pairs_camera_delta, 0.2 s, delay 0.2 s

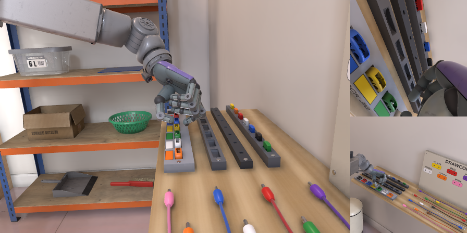R 6 19 554, -13 91 -40, 99 12 -5, 4, tips 18 31 104, 18 64 105, 6 36 86, -8 31 78, -18 32 70. Base. Camera 212, -5 -96 -28

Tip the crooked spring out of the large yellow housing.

position x=-2 y=-10 z=+26 rotation rx=-17.0 ry=-2.3 rz=-5.1 grip=+1 thumb thumb_x=+0 thumb_y=+0 thumb_z=+0 index index_x=+0 index_y=+0 index_z=+0 middle middle_x=+0 middle_y=+0 middle_z=+0 ring ring_x=+0 ring_y=+0 ring_z=+0 little little_x=+0 little_y=+0 little_z=+0 | base forward=+0 left=+0 turn_left=+0.0
